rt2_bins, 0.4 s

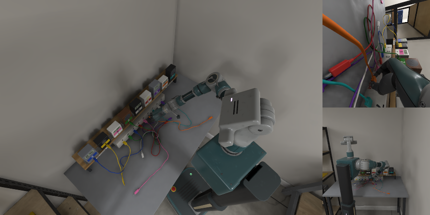R 578 3 38, 64 23 -74, -29 95 4, 5, tips 15 33 124, 15 61 125, 7 45 62, -10 43 56, -22 42 50. Base. Camera 41 323 1119, 44 -33 -83, -60 -80 0

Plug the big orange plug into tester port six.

0 132 128 128 128 127 129 255 128 128 128 128 128 128 128 128 128 128 128 128 128 128 128 128 128 128
